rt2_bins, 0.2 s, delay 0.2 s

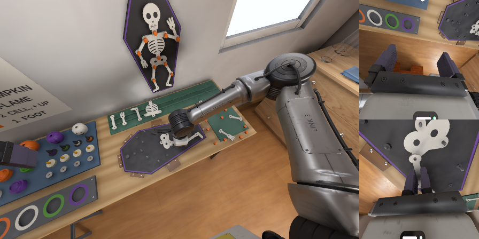R 402 -76 48, 0 6 -100, 99 -15 -1, 11. L 372 319 319, 0 0 -100, 9 -100 0, 94. Camera 222 -21 584, 46 -16 -87, -32 -95 0

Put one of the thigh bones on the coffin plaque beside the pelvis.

0 128 128 123 128 128 128 255 128 128 128 128 128 128 0
